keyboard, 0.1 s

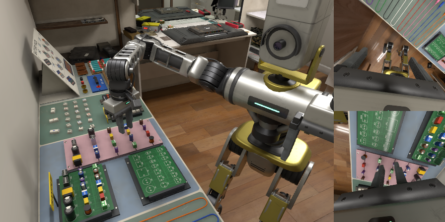R -138 499 624, 0 100 0, -62 0 -79, 26. L 265 313 274, 0 100 0, -75 0 66, 110. Base. Camera 639, 0 57 82, 100 0 0

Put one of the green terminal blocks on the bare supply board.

R> a13 f14 w13 e6
